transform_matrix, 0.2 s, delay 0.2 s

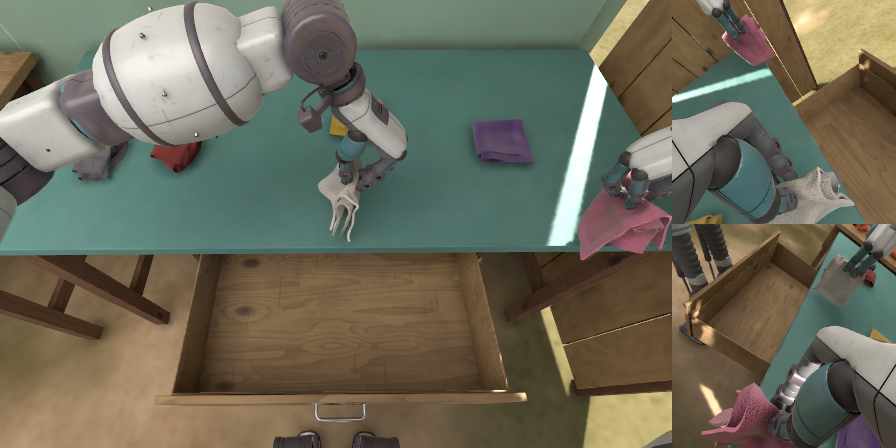R 493 -504 976, 0 -25 -97, 0 97 -25, 5, tips 21 36 154, 30 61 154, 6 64 156. L 534 -40 974, 0 23 -97, 0 97 23, 4, tips 20 -39 154, 31 -63 155, 5 -63 155. Base. Head 0 60. Camera 175 0 1440, 50 0 -87, 0 -100 0
right matrix: -1.000 0.003 0.001 0.493 0.002 0.968 -0.252 -0.504 -0.002 -0.252 -0.968 0.976; gripper: 0.005; thumb: 0.021 0.036 0.154; index: 0.030 0.061 0.154; middle: 0.006 0.064 0.156
left matrix: -1.000 0.001 0.002 0.534 0.002 0.973 0.230 -0.040 -0.001 0.230 -0.973 0.974; gripper: 0.004; thumb: 0.020 -0.039 0.154; index: 0.031 -0.063 0.155; middle: 0.005 -0.063 0.155
base: 0.000 0.000 0.000
head: 0.001 1.052

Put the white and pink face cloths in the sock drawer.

right matrix: -1.000 0.002 0.001 0.469 0.002 0.969 -0.247 -0.476 -0.001 -0.247 -0.969 0.977; gripper: 0.000; thumb: 0.024 0.061 0.147; index: 0.029 0.049 0.149; middle: 0.007 0.054 0.151
left matrix: -1.000 0.003 -0.003 0.504 0.002 0.973 0.233 0.006 0.004 0.233 -0.972 0.974; gripper: 0.000; thumb: 0.023 -0.064 0.146; index: 0.029 -0.050 0.150; middle: 0.007 -0.056 0.152
head: 0.001 1.055
